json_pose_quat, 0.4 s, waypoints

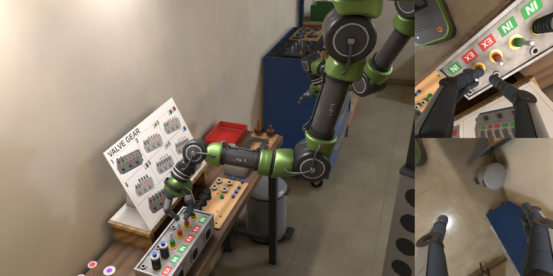R 560 -413 960, 27 -10 -96, 96 -1 27, 126, tips 0 -75 146, 12 74 147, -12 74 147. L 447 526 978, 0 0 -100, 38 93 0, 13, tips 0 18 145, 12 -8 146, -12 -16 148. Base. Camera -413 1164 1867, 64 -58 -50, -70 -71 -8
{"right": {"position": [0.560, -0.413, 0.960], "rotation": [0.130, 0.707, 0.692, 0.062], "gripper": 0.126, "thumb": [0.000, -0.075, 0.146], "index": [0.012, 0.074, 0.147], "middle": [-0.012, 0.074, 0.147]}, "left": {"position": [0.447, 0.526, 0.978], "rotation": [0.002, -0.192, -0.981, 0.001], "gripper": 0.013, "thumb": [0.000, 0.018, 0.145], "index": [0.012, -0.008, 0.146], "middle": [-0.012, -0.016, 0.148]}, "base": [0.000, 0.000, 0.000]}

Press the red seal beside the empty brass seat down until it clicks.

{"right": {"position": [0.559, -0.414, 0.959], "rotation": [0.129, 0.707, 0.692, 0.063]}, "left": {"position": [0.447, 0.515, 1.002], "rotation": [0.001, -0.192, -0.981, -0.001], "gripper": 0.017, "index": [0.012, -0.016, 0.146], "middle": [-0.012, -0.017, 0.147]}}
